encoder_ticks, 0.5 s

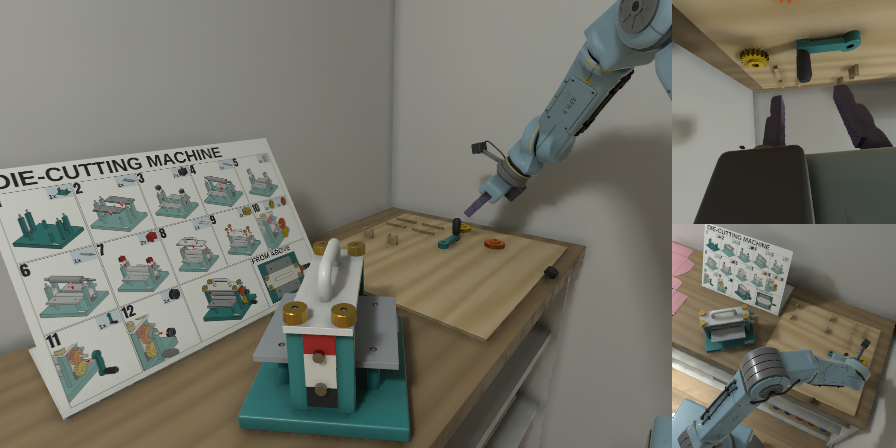R joints 36 32 -14 100 56 43 66, 541 -372 97, 64 -2 -77, -6 100 -7, 49. Torso joints 453. Base. Camera 227 464 336, 64 -70 -32, -75 -66 -3
2459,2414,1893,3184,2682,2535,2802,49,453,0,0,2048

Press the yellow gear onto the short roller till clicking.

2534,2531,1920,3075,2771,2572,2759,49,453,0,0,2048
